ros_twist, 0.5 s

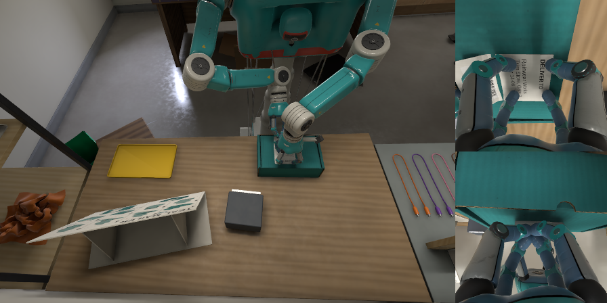R 426 -65 101, 72 3 -69, 45 74 50, 1, tips 0 -8 121, 7 0 122, 0 7 122, -6 0 118. L 508 -49 89, 1 0 -100, 74 67 1, 51, tips 0 32 123, 33 0 123, 0 -33 123, -31 0 122. Base. Camera 919 -212 810, -52 -6 -85, 0 100 -7

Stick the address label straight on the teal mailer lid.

right_twist: {linear: {x: -0.020, y: 0.000, z: 0.010}, angular: {x: 0.00, y: 0.00, z: 0.00}}
right_gripper: {position: 0.038}
right_thumb: {thumb_x: 0.000, thumb_y: -0.042, thumb_z: 0.005}
right_index: {index_x: 0.043, index_y: 0.000, index_z: 0.001}
right_middle: {middle_x: 0.000, middle_y: 0.032, middle_z: 0.002}
right_ring: {ring_x: -0.032, ring_y: 0.000, ring_z: 0.007}
left_twist: {linear: {x: 0.000, y: 0.000, z: -0.001}, angular: {x: 0.00, y: 0.00, z: 0.00}}
left_gripper: {position: 0.054}
left_thumb: {thumb_x: 0.000, thumb_y: 0.002, thumb_z: 0.001}
left_index: {index_x: 0.000, index_y: 0.000, index_z: 0.000}
left_middle: {middle_x: 0.000, middle_y: 0.000, middle_z: 0.000}
left_ring: {ring_x: -0.005, ring_y: 0.000, ring_z: 0.001}
cmd_vel: {linear: {x: 0.000, y: 0.000}, angular: {z: 0.000}}
